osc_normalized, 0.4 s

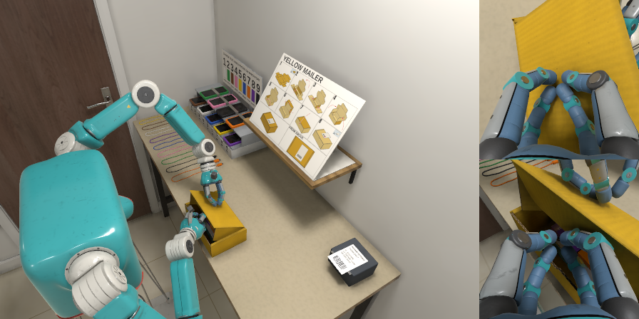R 368 -13 955, 55 73 -40, 39 -66 -64, 12, tips 0 -13 123, 11 0 123, 0 13 123, -13 0 123. L 452 8 976, -9 -67 -74, -77 -43 48, 13, tips 0 13 123, 13 0 123, 0 -13 123, -4 0 120. Base. Camera 152 -762 1900, 35 67 -65, 89 -46 0

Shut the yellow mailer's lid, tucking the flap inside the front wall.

[-0.009, 0.002, -0.013, 0.000, 0.000, 0.000, 0.81, 0.000, 0.000, 0.000, 0.009, 0.000, 0.001, 0.000, 0.000, 0.000, 0.000, 0.000, 0.000, -0.015, 0.002, -0.026, 0.000, 0.000, 0.000, 0.80, 0.000, 0.000, 0.000, 0.000, 0.000, 0.000, 0.000, 0.000, 0.000, -0.042, 0.000, 0.004, 0.000, 0.000, 0.000]
